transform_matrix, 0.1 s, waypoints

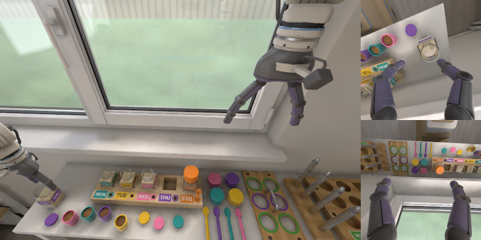R 375 -163 446, 0 0 -100, 0 100 0, 126, tips 0 -74 146, 0 74 147. L 359 512 137, 1 0 -100, 29 96 0, 71, tips 0 44 146, 0 -43 147. Base. Camera 106 7 646, 79 4 -61, 5 -100 0
right matrix: -1.000 0.000 -0.002 0.375 0.000 1.000 -0.001 -0.163 0.002 -0.001 -1.000 0.446; gripper: 0.126; thumb: 0.000 -0.074 0.146; index: 0.000 0.074 0.147
left matrix: -0.958 0.285 0.007 0.359 0.285 0.958 -0.004 0.512 -0.008 -0.002 -1.000 0.137; gripper: 0.071; thumb: 0.000 0.044 0.146; index: 0.000 -0.043 0.147
base: 0.000 0.000 0.000

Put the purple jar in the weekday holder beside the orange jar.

right matrix: -1.000 0.000 -0.001 0.375 0.000 1.000 0.000 -0.164 0.001 0.000 -1.000 0.446
left matrix: -0.940 0.342 0.006 0.347 0.342 0.940 0.003 0.543 -0.005 0.005 -1.000 0.132; gripper: 0.072; index: 0.000 -0.045 0.147
base: 0.001 0.000 0.000
